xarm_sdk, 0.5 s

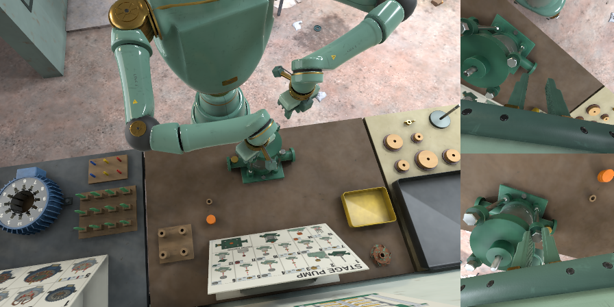R 450 -51 214, -1 -1 -100, 27 -96 1, 16. L 382 118 261, -1 1 -100, -16 99 1, 29. Base. Camera 727 -230 1078, -34 13 -93, 40 92 -2
right.set_servo_cartesian([450.3, -50.5, 213.9, 179.4, 0.9, 15.8])
right.set_gripper_position(125)
left.set_servo_cartesian([381.8, 117.8, 261.2, 179.3, -0.2, -170.6])
left.set_gripper_position(223)
base.move(0.0, 0.0, 0.0)

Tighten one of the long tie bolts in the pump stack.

right.set_servo_cartesian([450.6, -49.7, 213.7, 179.5, 0.8, 15.8])
right.set_gripper_position(0)
left.set_servo_cartesian([381.5, 67.5, 250.4, 179.9, -0.3, -165.3])
base.move(0.2, -0.2, 0.0)
